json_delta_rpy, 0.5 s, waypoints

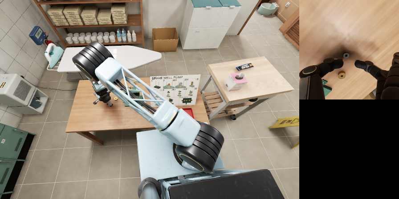R 620 506 851, 17 13 -98, 77 60 21, 30, tips 0 -28 158, 30 125 157, 0 25 160, -30 123 159. Base. Camera 6 194 1879, 49 -7 -87, -15 -99 0

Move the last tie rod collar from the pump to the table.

{"arm": {"position": {"x": -1.8, "y": -35.4, "z": 118.9}, "rotation": {"roll": -0.6, "pitch": 0.7, "yaw": -1.7}, "thumb": {"thumb_x": 0.0, "thumb_y": 0.1, "thumb_z": 0.1}, "index": {"index_x": 0.0, "index_y": 0.8, "index_z": -0.4}, "middle": {"middle_x": 0.0, "middle_y": 0.1, "middle_z": -0.1}, "ring": {"ring_x": 0.0, "ring_y": 2.3, "ring_z": -2.3}}, "base": {"forward": -0.2, "left": 0.0, "turn_left": 0.0}}
